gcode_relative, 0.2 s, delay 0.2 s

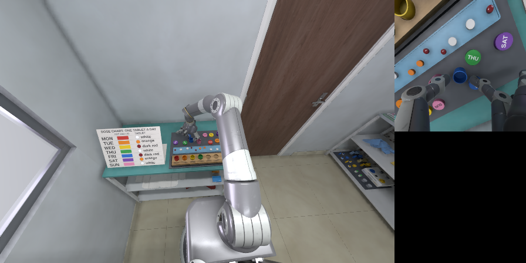R 695 134 60, 0 0 -100, 63 78 0, 43, tips 0 -34 176, 30 125 157, 0 32 178, -30 125 157. Base. Camera 17 149 921, 65 -6 -76, -10 -100 0

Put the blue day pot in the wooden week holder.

G91 G1 X0.2 Y0.2 Z-2.4 A0.0 B0.0 C0.0 S17.7
M100 (thumb) 0.0 3.1 -1.0
M100 (index) 0.0 -2.6 1.7
M100 (middle) 0.0 -3.9 -2.0
M100 (ring) 0.0 -1.1 1.1
